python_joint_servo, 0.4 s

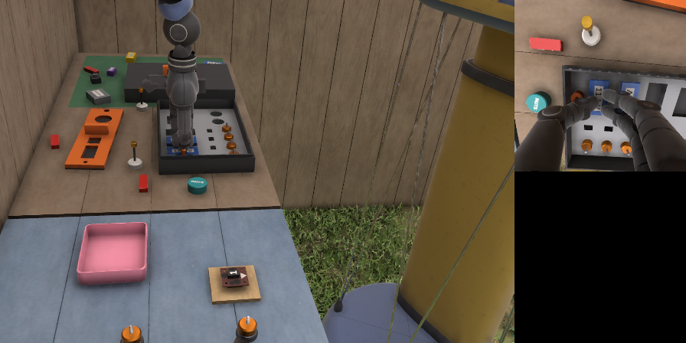R joints 85 50 -124 108 -54 -14 -105, 612 -337 851, -1 0 -100, -35 -94 0, 3, tips 0 -14 176, 15 12 178, -15 12 178. Torso joints 914. Base. Camera 1038 614 1412, -48 -71 -52, -85 52 7
arm.servo_j([1.476, 0.866, -2.169, 1.888, -0.947, -0.253, -1.829])
arm.gripper.move(0.003)
arm.move_thumb(0.000, -0.014, 0.176)
arm.move_index(0.015, 0.012, 0.178)
arm.move_middle(-0.015, 0.012, 0.178)
torso.move(0.914)
base.move(0.000, 0.000, 0.000)

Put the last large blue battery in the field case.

arm.servo_j([1.496, 0.876, -2.161, 1.909, -0.970, -0.244, -1.817])
arm.move_middle(-0.015, 0.013, 0.178)
